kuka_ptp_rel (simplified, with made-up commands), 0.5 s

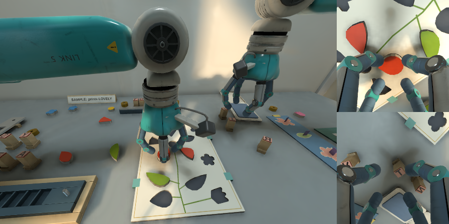R joints 60 62 -62 117 -101 88 -99, 402 -253 99, 1 0 -100, 97 -25 1, 46, tips 0 -30 123, 30 0 123, 0 29 123, -30 0 123. L joints 68 11 -72 92 -114 92 -95, 354 -38 34, 0 0 -100, -100 9 0, 36, tips 0 25 124, 25 0 124, 0 -25 123, -24 0 123. Torso joints 447. Base. Head -10 33. Camera 164 -16 259, 82 -15 -55, -18 -98 0

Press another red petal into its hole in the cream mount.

R: GRIP(46.1)
L: PTP_REL {A1 0.19, A2 -0.40, A3 -0.01, A4 -0.45, A5 0.05, A6 -0.03, A7 0.01}
L: GRIP(12.7)
L: SET_thumb({thumb_x 0.0, thumb_y -13.0, thumb_z -0.5})
L: SET_index({index_x -13.2, index_y 0.0, index_z -0.5})
L: SET_middle({middle_x 0.0, middle_y 11.4, middle_z 0.1})
L: SET_ring({ring_x 13.0, ring_y 0.0, ring_z -0.5})
